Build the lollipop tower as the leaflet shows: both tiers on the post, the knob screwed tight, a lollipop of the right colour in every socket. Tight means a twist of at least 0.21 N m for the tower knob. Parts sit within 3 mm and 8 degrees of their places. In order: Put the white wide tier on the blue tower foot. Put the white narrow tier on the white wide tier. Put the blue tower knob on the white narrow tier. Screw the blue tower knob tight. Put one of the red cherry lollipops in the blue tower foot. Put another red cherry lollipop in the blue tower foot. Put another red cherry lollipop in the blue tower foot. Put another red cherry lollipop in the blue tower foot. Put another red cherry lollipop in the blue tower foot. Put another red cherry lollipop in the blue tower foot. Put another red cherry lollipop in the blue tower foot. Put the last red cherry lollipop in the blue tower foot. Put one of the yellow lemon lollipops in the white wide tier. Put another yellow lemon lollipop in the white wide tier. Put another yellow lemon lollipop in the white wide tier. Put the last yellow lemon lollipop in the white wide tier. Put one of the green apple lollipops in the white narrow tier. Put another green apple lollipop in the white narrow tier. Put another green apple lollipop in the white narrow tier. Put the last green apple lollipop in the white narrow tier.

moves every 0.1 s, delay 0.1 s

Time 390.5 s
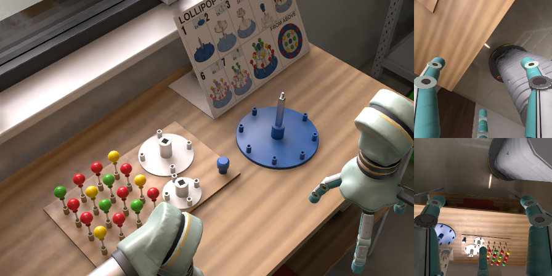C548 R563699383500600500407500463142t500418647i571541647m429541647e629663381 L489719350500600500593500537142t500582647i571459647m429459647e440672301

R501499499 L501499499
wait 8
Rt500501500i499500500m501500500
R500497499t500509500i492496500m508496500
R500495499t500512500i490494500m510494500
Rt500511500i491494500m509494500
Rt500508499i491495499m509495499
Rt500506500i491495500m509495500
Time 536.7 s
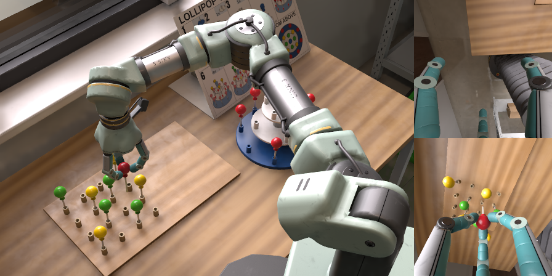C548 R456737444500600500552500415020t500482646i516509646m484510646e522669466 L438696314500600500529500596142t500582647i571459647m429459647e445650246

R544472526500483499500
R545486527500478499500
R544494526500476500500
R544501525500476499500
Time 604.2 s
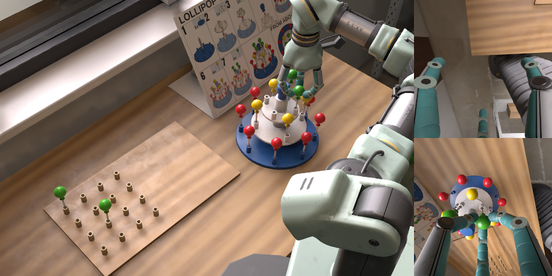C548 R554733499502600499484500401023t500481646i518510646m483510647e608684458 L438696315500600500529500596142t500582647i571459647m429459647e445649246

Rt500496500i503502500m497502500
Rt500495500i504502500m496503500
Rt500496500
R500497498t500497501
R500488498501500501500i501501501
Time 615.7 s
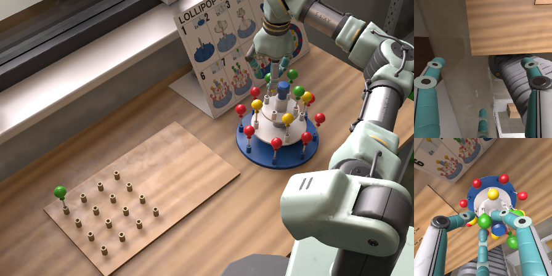C548 R537732510498600502591503459035t500475646i522513646m477513646e593687466 L438696315500600500529500596142t500582647i571459647m429459647e445649246

R484472490498500498500
R470476482t500501500
R455485474
R445494469
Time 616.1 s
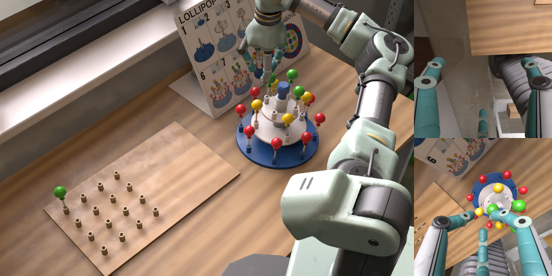C548 R530724506500600500591500459034t500475647i522513646m478513646e588683468 L438696315500600500529500596142t500582647i571459647m429459647e445649246

R440502467
R440507466
R440510466
R440511466
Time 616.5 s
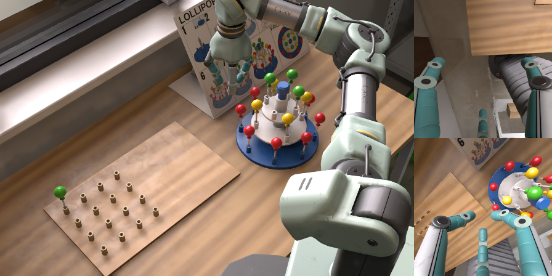C548 R510725495500600500591500459034t500475647i522513646m478513646e577680471 L438696315500600500529500596142t500582647i571459647m429459647e445649246

R440512466
R440512466e449491504
R440512466
R440511466
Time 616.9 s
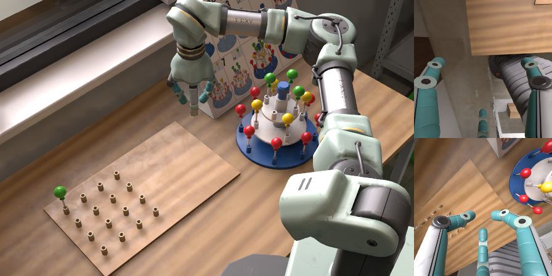C548 R489730483501600500591499459034t500475647i522513646m478513646e561677473 L438696315500600500529500596142t500582647i571459647m429459647e445649246

R440511466
R440512466
R440512466
R440512466
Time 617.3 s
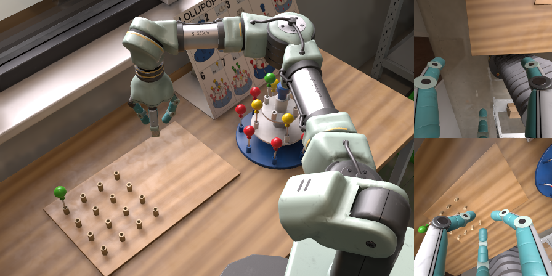C548 R468735471501600500591499458034t500475647i522513646m478513646e541675472 L438696315500600500529500596142t500582647i571459647m429459647e446650246

R440512466
R440512466
R440512466
R440513466
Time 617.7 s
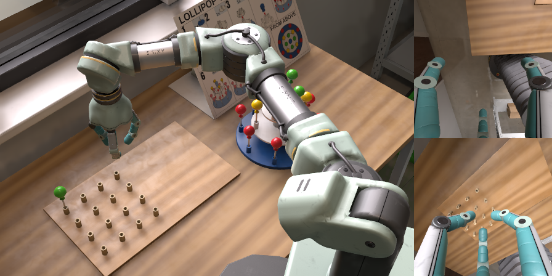C548 R447740459501600500591499458034t500475647i522513646m478513646e520677466 L438696315500600500529500596142t500582647i571459647m429459647e446649246

R441514466
R443515467
R448516470
R458516476
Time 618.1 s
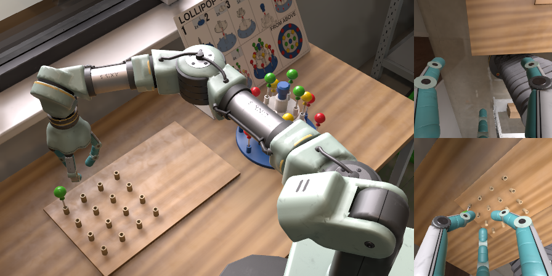C548 R426745447501600500591499458034t500475647i522513646m478513646e499680453 L438696314500600500529500596142t500582647i571459647m429459647e446649246

R475513485
R489509493
R498504498
R501501499
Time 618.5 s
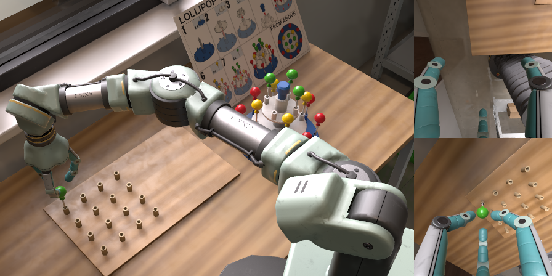C548 R417750441500600500591500458034t500475647i522513646m478513646e488684442 L438696314500600500529500596142t500582647i571459647m429459647e446649246

hold
hold
hold
hold
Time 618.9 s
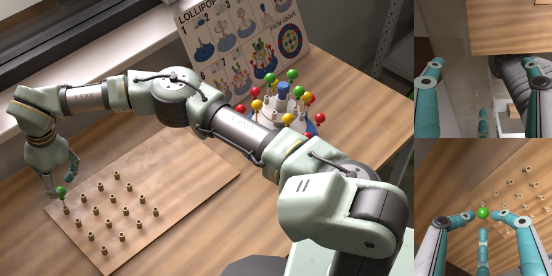C548 R417750441500600500591500458034t500475647i522513646m478513646e488684442 L438696314500600500529500596142t500582647i571459647m429459647e446649246

hold
R503499500
hold
hold
hold
